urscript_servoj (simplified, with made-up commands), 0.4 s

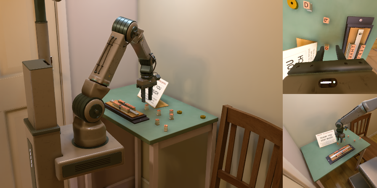R joints -11 29 24 106 -16 48 -63, 482 244 72, 0 0 -100, -96 -28 0, 39. Torso joints 449. Base. Camera -496 -1549 843, 44 83 -34, 88 -47 0
servoj([-0.1973, 0.5118, 0.4197, 1.8536, -0.2711, 0.8345, -1.0980])
rq_move(165)
set_torso([0.449])
set_base([0.000, 0.000, 0.0000])

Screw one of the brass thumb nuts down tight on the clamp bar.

servoj([-0.0329, 0.5829, 0.4115, 1.7294, -0.2935, 0.8887, -1.3478])
